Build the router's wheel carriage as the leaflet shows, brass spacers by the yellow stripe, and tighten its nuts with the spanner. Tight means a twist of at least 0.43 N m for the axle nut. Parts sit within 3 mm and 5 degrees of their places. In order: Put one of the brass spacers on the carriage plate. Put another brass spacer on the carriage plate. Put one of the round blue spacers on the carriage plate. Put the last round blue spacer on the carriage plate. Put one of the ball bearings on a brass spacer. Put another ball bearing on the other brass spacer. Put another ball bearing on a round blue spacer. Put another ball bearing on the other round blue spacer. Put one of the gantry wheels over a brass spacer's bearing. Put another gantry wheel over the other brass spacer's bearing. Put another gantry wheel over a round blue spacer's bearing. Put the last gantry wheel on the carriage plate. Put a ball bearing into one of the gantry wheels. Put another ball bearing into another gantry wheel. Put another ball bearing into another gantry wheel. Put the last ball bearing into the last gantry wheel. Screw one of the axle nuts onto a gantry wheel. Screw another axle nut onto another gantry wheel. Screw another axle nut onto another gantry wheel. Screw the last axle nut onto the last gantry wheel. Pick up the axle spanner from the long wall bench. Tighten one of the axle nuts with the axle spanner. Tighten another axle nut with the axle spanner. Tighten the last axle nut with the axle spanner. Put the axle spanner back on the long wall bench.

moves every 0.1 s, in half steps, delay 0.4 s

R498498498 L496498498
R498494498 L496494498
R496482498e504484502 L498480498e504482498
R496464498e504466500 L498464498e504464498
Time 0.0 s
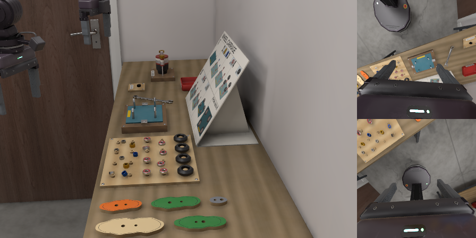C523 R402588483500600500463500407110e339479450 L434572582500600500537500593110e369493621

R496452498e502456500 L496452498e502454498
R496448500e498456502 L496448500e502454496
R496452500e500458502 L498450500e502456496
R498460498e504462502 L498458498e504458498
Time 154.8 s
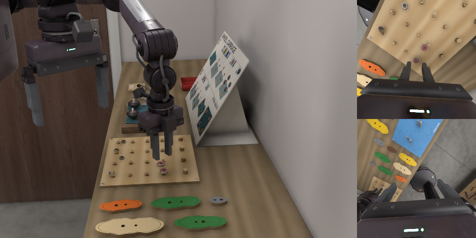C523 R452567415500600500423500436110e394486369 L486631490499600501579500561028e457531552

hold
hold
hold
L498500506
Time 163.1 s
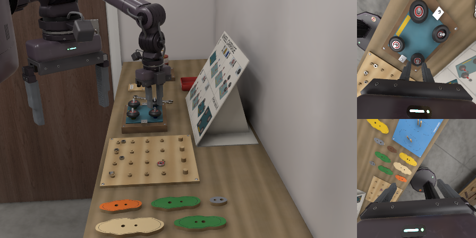C523 R452567416500600500423500436110e395486369 L478625571500600500580500560028e420525606

L508498379500532500500e571498427
L508498379500532500500e569500419
L510500379500534500500e564500411
L510506381500532500500
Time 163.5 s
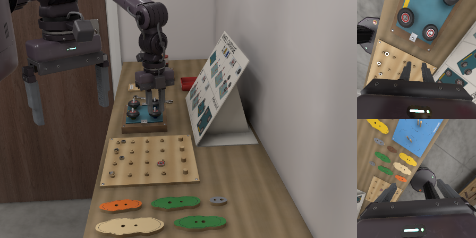C523 R452567416500600500423500436110e395486369 L480622548500600500592500540028e431522598

L508516387500530498500
L506532407498528498500
L504548436498524500500
L502550468500518500500
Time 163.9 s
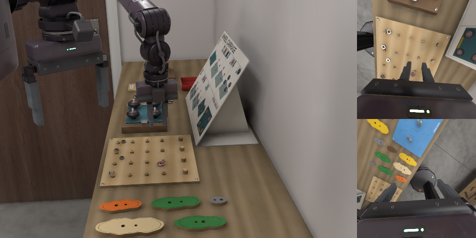C523 R452567416500600500423500436110e395486369 L482623521500600501599500516028e446521580

L499542490500510498500
L498522500498504498500
hold
hold
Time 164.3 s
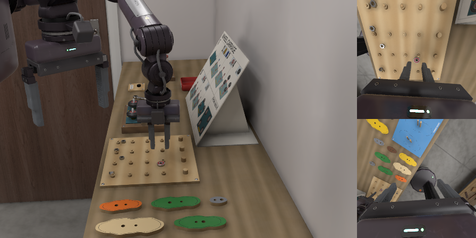C523 R452567415500600500423500436110e395486369 L484631503499600500600501496028e454526563

hold
hold
hold
L498500504
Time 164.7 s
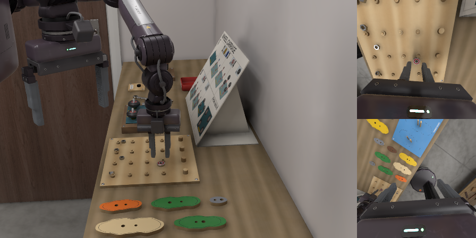C523 R452567415500600500423500436110e394486369 L484635502500600500600500493028e455529560

hold
hold
hold
hold
hold
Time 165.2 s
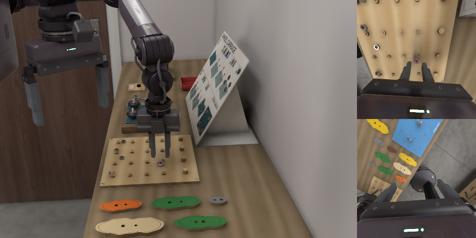C523 R452567415500600500423500436110e394486369 L484635502500600500600500493028e455529560

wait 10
L498512502
L498526502e505510484
L498528502e503510486
L498520502
L498512502
hold
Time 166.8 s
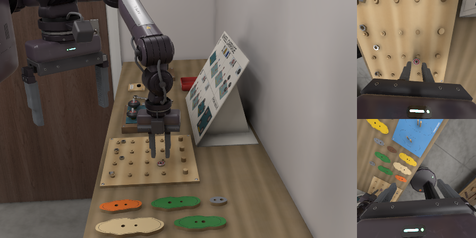C523 R452567415500600500423500436110e395486369 L484636502500600500600500493028e455530560

hold
L496498502500500500486
hold
hold
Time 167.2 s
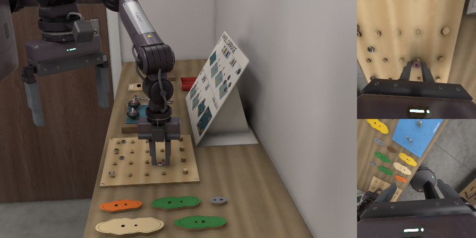C523 R452567415500600500423500436110e395486369 L484641502500600500600500493028e455532559

hold
hold
hold
hold
hold
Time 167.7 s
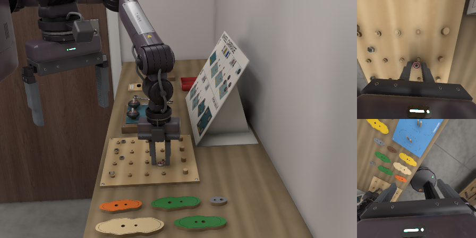C523 R452567415500600500423500436110e395486369 L484641502500600500600500493024e455532559

L498474502500500500504
L498446504
L497426516
L494420534
L492432561
L492450585
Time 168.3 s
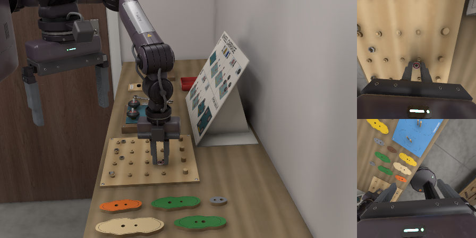C523 R452567415500600500423500436110e395486369 L484639503500600500600500493021e455531559

L491472603e461476575
L490490613e455486575
L488498613e451492572
L488498615
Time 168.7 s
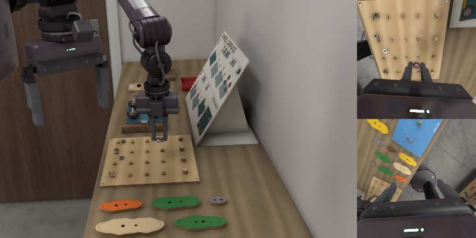C523 R452567415500600500423500436110e395486369 L483624510500600500600500493021e452522569

L488498613
L488498613
L490500615
L490500615
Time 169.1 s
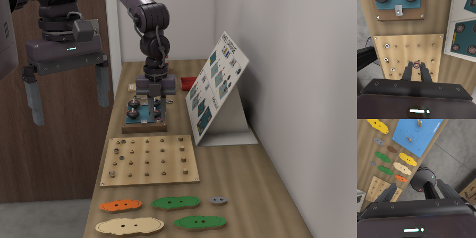C523 R452567416500600500423500436110e395486368 L482620533500600500600500493021e441518587

L488498613e448502534
L488498611
L489500605
L489504599e461522521
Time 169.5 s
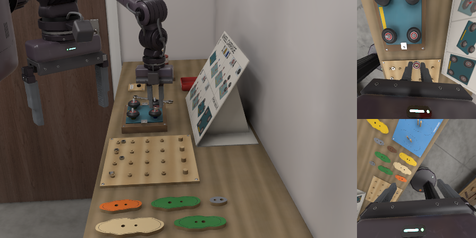C523 R452567416500600500423500436110e395486368 L479620558500600500600500493021e427519601

L492508583e473518514
L492514561
L496514534
L497514512
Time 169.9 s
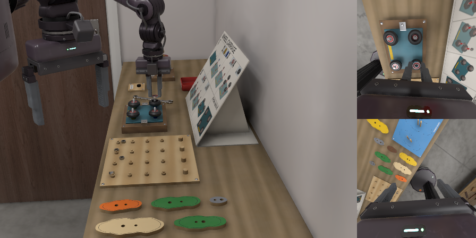C523 R452567416500600500423500436110e395486369 L477620583500600499600500493021e414521609

L498508502
L498502498
hold
hold
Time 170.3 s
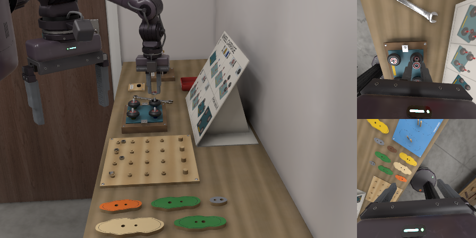C523 R452567416500600500423500436110e395486369 L476623597500600500600500493021e410524611

hold
hold
L500496496
L500496494
hold
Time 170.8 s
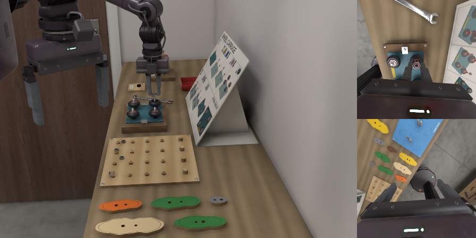C523 R452567416500600500423500436110e395486369 L476625598500600500600500493021e410524611

hold
hold
L496502498
L496508498
L498510500
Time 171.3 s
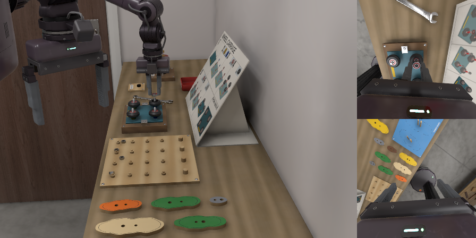C523 R452567416500600500423500436110e395486369 L476624597500600500600500493021e410524611

L498510500
L498512498
L498516498
L498514498
L498508498
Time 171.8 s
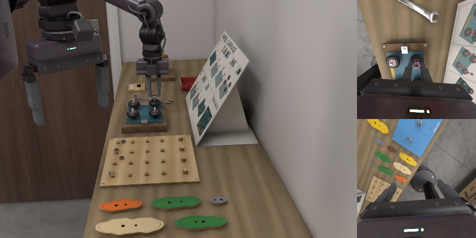C523 R452567416500600500423500436110e395486369 L476626597500600500600500493021e410524611

L498502498
hold
hold
L496498498500500500510
